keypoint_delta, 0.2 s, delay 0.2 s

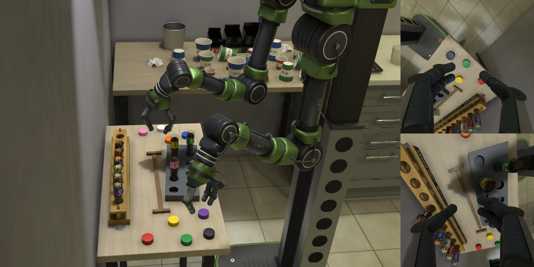R -109 931 1459, 0 100 0, 99 0 -11, 37, tips 0 -28 146, 12 26 146, -12 26 146. L 40 914 1036, 1 100 1, -69 1 -72, 44, tips 0 31 145, 12 -30 147, -12 -30 147. Base. Camera 1984, 2 54 84, 100 -4 0

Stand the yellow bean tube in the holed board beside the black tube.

R555514515497501503506500500t500500500i500500500m500500500 L500500500496500497503500504t500500500i500500500m500500500 B500500500
